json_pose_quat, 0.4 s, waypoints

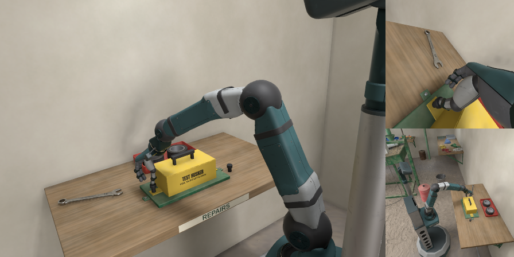R 629 -22 914, -1 1 -100, 100 -7 -1, 36, tips 14 21 124, 24 72 125, 7 73 125. Base. Camera -68 630 1434, 55 -76 -34, -82 -56 -7
{"arm": {"position": [0.629, -0.022, 0.914], "rotation": [0.005, -0.732, -0.681, 0.002], "gripper": 0.036, "thumb": [0.014, 0.021, 0.124], "index": [0.024, 0.072, 0.125], "middle": [0.007, 0.073, 0.125]}, "base": [0.000, 0.000, 0.000]}

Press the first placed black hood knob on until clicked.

{"arm": {"position": [0.629, -0.023, 0.909], "rotation": [0.001, -0.732, -0.681, -0.001], "gripper": 0.035, "thumb": [0.015, 0.022, 0.125], "index": [0.024, 0.073, 0.125]}}
